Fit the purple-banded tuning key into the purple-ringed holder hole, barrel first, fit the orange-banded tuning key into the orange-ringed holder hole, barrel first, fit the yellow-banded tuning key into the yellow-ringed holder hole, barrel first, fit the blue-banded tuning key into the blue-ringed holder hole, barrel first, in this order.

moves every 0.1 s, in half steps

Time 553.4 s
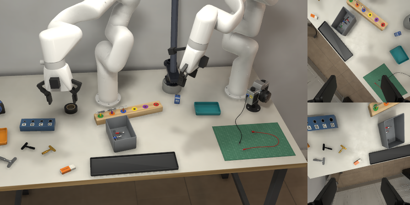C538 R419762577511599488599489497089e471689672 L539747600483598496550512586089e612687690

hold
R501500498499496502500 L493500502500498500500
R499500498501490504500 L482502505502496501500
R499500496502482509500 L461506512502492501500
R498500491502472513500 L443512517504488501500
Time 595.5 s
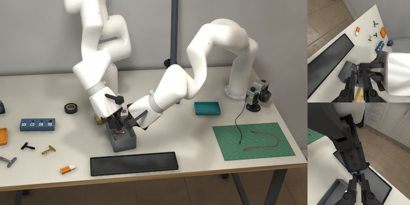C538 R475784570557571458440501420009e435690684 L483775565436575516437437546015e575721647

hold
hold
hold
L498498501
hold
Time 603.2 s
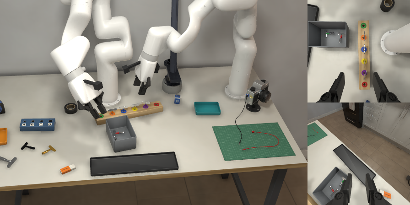C538 R456768570557571459441501419030e437693694 L492786638476597490464500593060e593691689

hold
hold
hold
hold
hold
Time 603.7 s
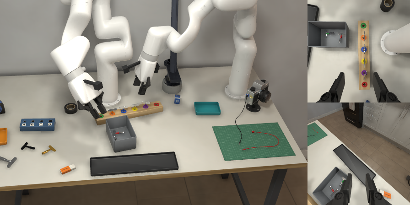C538 R456768570557571459441501419030e437693694 L492786638476597491464500593060e593691689

hold
hold
hold
hold
hold
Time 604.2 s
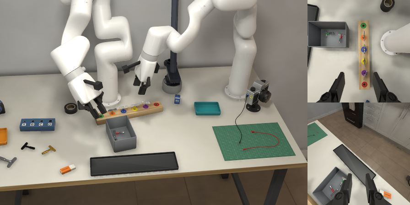C538 R456768570557571459441501419030e437693694 L492786638476597491464500593060e593691689

done
